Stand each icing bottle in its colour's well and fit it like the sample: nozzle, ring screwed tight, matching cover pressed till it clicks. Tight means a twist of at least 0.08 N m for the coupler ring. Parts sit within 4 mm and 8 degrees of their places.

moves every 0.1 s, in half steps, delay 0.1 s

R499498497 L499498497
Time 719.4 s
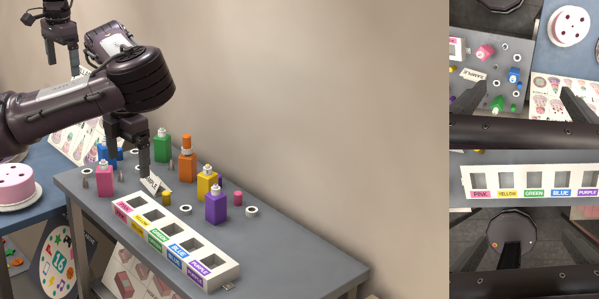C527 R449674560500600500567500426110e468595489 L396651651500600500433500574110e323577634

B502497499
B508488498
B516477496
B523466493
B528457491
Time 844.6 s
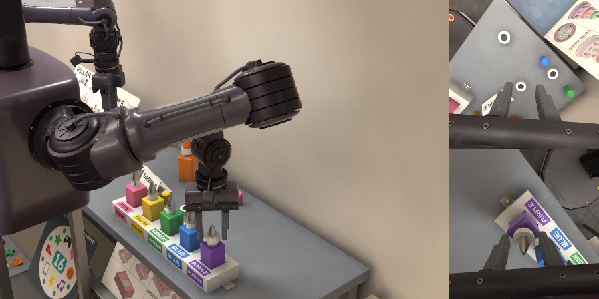C527 R495706535500600500401500486042e518598476 L423687660500600500524500597034e357603631

R499500497500394500482
R499500497500408500500
R501498498500430500500
R500498496500462500500
hold
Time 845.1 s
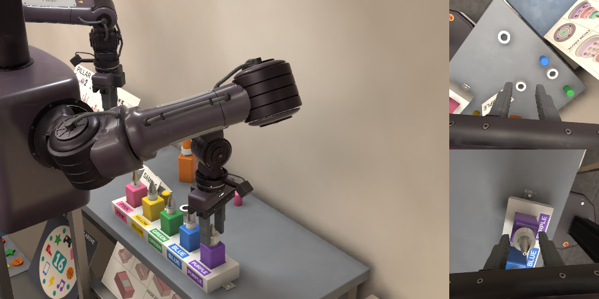C527 R496706535500600500449500414036e518596477 L423687660500600500524500597034e357603631

hold
hold
hold
R499500497500528500500
R499500497500560500500
R499500497502586501500
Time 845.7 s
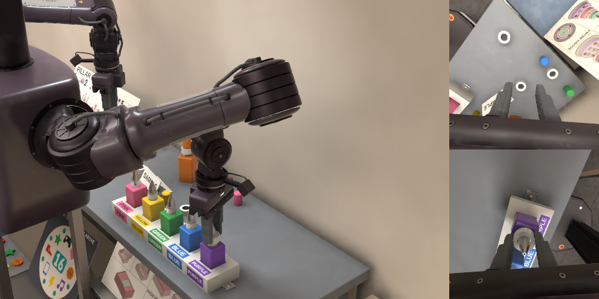C527 R496706535500600500446500416030e518597477 L423687660500600500524500597034e357603631

R499500497502604501500
R499500497500612500500e505518498
R499500497500614500500
R499500497500614500500
R500500496500614500500e503518497
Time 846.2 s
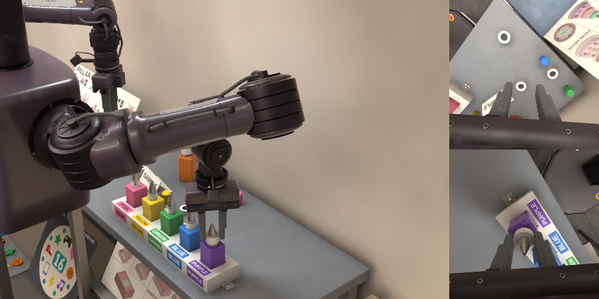C527 R496706535500600500400500496030e520602474 L423687660500600500524500597034e357603631

R500500496500614500500
R500500496500614500500
R500500496500614500500e503516499
R500500496500614500500
R499500497498614499500
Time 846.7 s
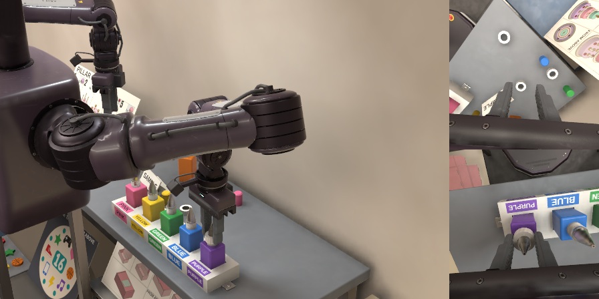C527 R496706535500600500451499587030e521607472 L423687660500600500524500597034e357603631

R501500498498614499500e503514503
R501500498500614500500
R500500496500614500500
R500500496500614500500e500496506
R500500496500614500500e499488508
